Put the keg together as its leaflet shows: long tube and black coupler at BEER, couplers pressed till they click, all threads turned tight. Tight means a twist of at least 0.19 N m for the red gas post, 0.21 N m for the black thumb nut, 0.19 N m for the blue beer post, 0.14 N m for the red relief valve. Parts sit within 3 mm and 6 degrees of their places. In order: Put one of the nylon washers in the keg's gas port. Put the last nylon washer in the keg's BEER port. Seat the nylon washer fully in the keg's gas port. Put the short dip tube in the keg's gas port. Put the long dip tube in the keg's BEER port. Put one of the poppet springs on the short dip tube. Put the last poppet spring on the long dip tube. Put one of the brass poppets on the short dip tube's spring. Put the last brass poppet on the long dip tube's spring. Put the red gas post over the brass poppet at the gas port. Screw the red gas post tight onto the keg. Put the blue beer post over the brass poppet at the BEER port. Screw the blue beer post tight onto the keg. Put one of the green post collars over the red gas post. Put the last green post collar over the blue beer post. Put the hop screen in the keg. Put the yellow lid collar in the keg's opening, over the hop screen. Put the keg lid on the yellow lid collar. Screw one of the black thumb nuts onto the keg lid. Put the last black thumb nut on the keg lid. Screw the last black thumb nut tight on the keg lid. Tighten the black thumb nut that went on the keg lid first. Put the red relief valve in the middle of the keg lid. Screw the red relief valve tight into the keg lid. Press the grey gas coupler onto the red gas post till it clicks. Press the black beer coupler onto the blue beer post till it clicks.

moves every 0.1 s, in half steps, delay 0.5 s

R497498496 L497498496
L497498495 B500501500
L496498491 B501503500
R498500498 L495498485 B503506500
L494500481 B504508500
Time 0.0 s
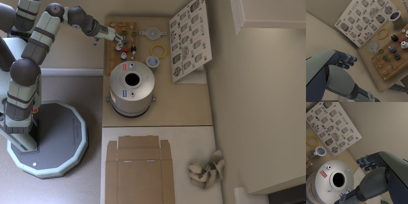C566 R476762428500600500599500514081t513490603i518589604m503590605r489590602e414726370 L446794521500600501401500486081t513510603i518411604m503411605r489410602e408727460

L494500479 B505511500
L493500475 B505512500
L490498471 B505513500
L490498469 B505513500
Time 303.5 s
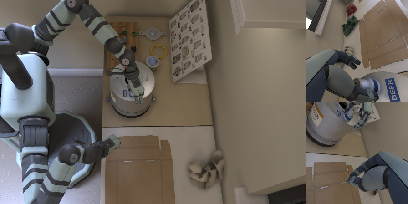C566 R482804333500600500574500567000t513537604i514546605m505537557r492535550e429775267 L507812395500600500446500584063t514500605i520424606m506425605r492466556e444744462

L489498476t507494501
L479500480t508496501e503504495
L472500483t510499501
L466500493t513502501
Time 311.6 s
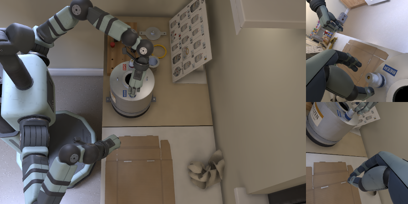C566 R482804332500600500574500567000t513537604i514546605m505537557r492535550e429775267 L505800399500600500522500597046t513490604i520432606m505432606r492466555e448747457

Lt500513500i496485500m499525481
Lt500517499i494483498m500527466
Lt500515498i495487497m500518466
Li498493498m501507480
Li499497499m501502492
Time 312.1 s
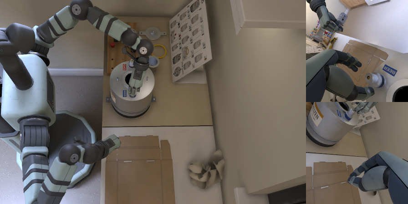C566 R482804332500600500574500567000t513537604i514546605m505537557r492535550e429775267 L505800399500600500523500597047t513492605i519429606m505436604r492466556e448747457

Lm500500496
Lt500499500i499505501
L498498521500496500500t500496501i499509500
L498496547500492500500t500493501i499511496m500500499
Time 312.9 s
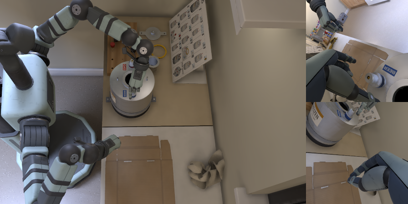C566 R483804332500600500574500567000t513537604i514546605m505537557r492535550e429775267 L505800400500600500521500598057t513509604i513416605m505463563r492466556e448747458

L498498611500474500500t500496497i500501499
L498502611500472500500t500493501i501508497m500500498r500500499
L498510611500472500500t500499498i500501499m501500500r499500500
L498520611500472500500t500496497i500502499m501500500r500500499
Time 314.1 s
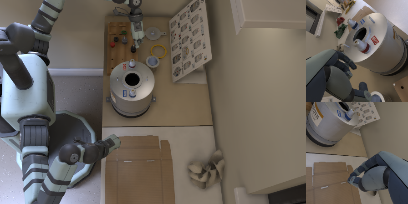C566 R482804333500600500574500567000t513537604i514546605m505537557r492535550e429775267 L505809467501600500466501594024t513486591i513435591m505463561r491466555e427749489

L499576576502472500500
L499576576502474500500
L499578576500476500500
L501578575500476498500
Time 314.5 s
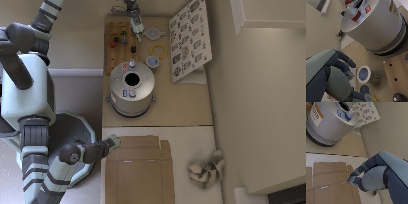C566 R482804333500600500574500567000t513537604i514546605m505537557r492535550e429775267 L505823483500600499448501586028t513489590i513433592m505463562r492466555e425755495

L500574571500478498500
L501570563500482500500
L499560545500488500500
L499548523
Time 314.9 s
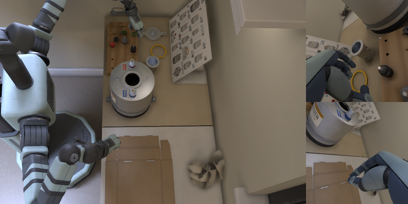C566 R482804333500600500574500567000t513537604i514546605m505537557r492535550e429775267 L505843502500600500430500572028t513489590i513433592m505463562r492466555e426767501

L498528509
L498508500
hold
hold
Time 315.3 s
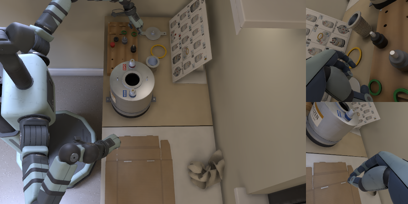C566 R482804333500600500574500567000t513537604i514546605m505537557r492535550e429775267 L505857515499600500422500562028t513489590i513433592m505463562r492466555e428777504

hold
hold
hold
L500498498
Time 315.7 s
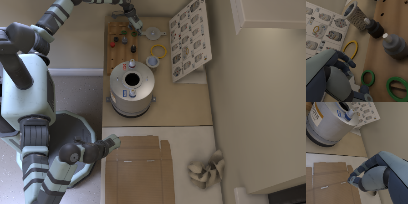C566 R482804333500600500574501567000t513537604i514546605m505537557r492535550e429775267 L505862517500600500421500562028t513489590i513433592m505463562r492466555e430782504

L499498496
L499498496
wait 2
L494506499500498500500
L492514500
L492518502
L494518501502500498500
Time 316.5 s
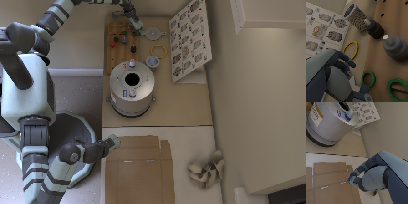C566 R482804333500600500574501567000t513537604i514546605m505537557r492535550e429775267 L505862517500600500421500562028t513489590i513433592m505463562r492466555e430782504

L496514501
L496508499
hold
L498500498
hold
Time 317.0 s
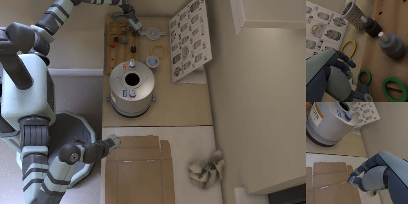C566 R482804333500600500574501567000t513537604i514546605m505537557r492535550e429775267 L504865517500600500421500561028t513489590i513433592m505463562r492466555e430784504

hold
Lt500497500i500504500
Lt501495500i501505500
L498500498500502500500i501505500
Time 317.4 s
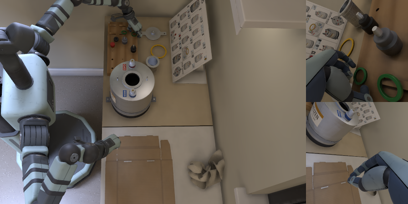C566 R482804333500600500574500567000t513537604i514546605m505537557r492535550e429775267 L503867518501600500421500561028t513489590i513433592m505463562r492466555e430785505

Li500500499
L496502499500502500500t500498500
hold
L498500498500504500500t500499500
Lt501498500
Li500501500
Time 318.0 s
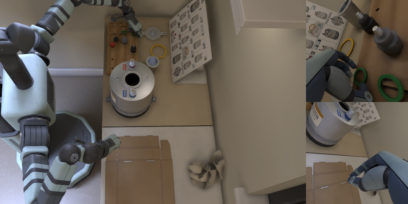C566 R483804333500600500574501567000t513537604i514546605m505537557r492535550e429775267 L504867517501600501421500562023t514484590i513435592m505463562r492466555e430785504

hold
Lt500498501
hold
hold
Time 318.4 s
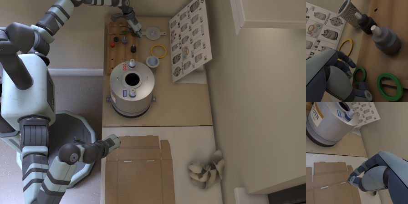C566 R482804333500600500574500567000t513537604i514546605m505537557r492535550e429775267 L504868517500600501422500563022t514483590i513434591m505463562r492466555e431785504

Lt500498500
L498500498500502500500
hold
L498500500500502500500
hold
L498498498500502498500
Lt500502500i500502500
Lt500500499i501504499m500500498r500500499
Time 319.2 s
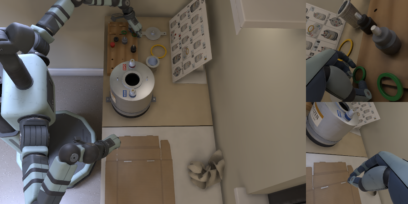C566 R482804333500600500574500567000t513537604i514546605m505537557r492535550e429775267 L504867517500600501423500563020t514481590i513433591m505463562r492466555e431785504

Lt500499500i501505499m500500497r500500498
Lt500501500i501504499m500500498
L496496501t499505501i500500499m500500501r500500501
L494494501t499509501i500498500m500500502
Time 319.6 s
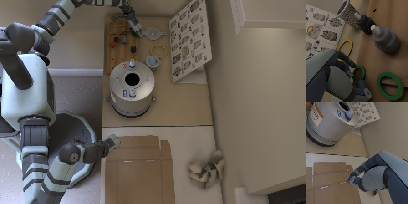C566 R482804333500600500574501567000t513537604i514546605m505537557r492535550e429775267 L504867517501600501423500564019t514480590i513433591m505463562r492466555e431786504

L496492501t499508501i500498500m500500502
L498488498500500500500
L500484498t500502500
L500488498502508498500
L500492498505518493500
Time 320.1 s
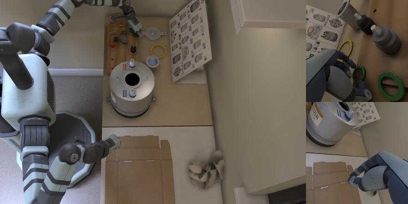C566 R483804333500600500574501567000t513537604i514546605m505537557r492535550e429775267 L504867517501600500424500565023t513484590i513434591m505463561r492466555e431785504

L499494496506524491500
L499492496506526491500
L498492498506528491500
L500492498508528488500
